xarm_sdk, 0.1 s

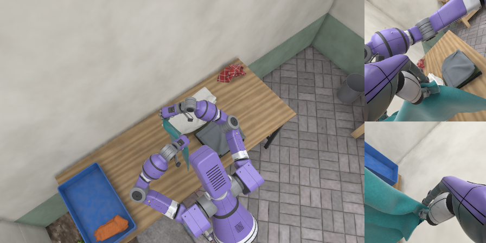R 623 -26 468, 35 16 -92, 37 88 30, 0, tips 19 44 123, 22 59 127, 3 53 125, -13 49 122. L 413 -7 467, 28 -7 -96, -8 99 -10, 0, tips 16 -46 121, 24 -59 126, 4 -56 124, -12 -52 122. Base. Camera -87 275 1983, 37 -22 -90, -59 -80 -5
right.set_servo_cartesian([623.4, -26.0, 468.1, 162.2, 14.6, 152.6])
right.set_gripper_position(0)
right.move_thumb(19.3, 44.2, 122.5)
right.move_index(21.7, 59.4, 126.9)
right.move_middle(3.0, 53.4, 125.2)
right.move_ring(-12.6, 48.8, 121.6)
left.set_servo_cartesian([413.1, -7.5, 467.1, -174.3, 16.1, -173.9])
left.set_gripper_position(0)
left.move_thumb(16.5, -46.1, 121.3)
left.move_index(23.5, -59.4, 126.2)
left.move_middle(4.4, -56.2, 124.3)
left.move_ring(-12.3, -51.7, 121.7)
base.move(0.0, 0.0, 0.0)

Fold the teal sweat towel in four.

right.set_servo_cartesian([623.4, -26.0, 468.2, 162.2, 14.6, 152.6])
right.move_thumb(20.7, 76.9, 102.6)
right.move_index(18.7, 31.4, 113.8)
right.move_middle(4.6, 42.6, 118.9)
right.move_ring(-12.6, 49.2, 121.6)
left.set_servo_cartesian([413.0, -7.4, 467.1, -174.3, 16.1, -173.9])
left.move_thumb(19.9, -74.5, 103.8)
left.move_index(19.1, -33.3, 113.9)
left.move_middle(4.7, -46.9, 119.8)
left.move_ring(-12.3, -52.4, 121.6)
base.move(-0.1, 0.2, 0.0)
